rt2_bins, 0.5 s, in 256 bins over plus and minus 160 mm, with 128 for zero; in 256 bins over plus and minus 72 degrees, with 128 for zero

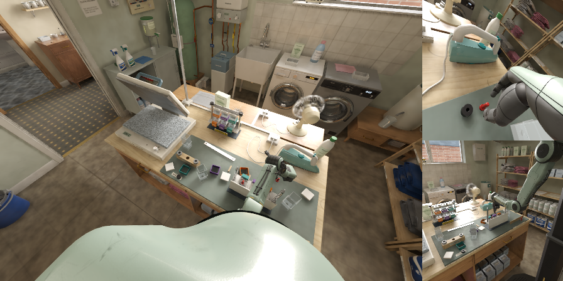R 675 -113 74, 0 0 -100, 60 -80 0, 20, tips 19 28 148, 20 84 150, 7 52 89, -13 49 80. Base. Camera 95 40 944, 54 33 -78, 53 -85 0

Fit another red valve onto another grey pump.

0 128 128 104 128 129 127 239 128 134 127 129 121 128 128 128 128 128 128 128 128 128 128
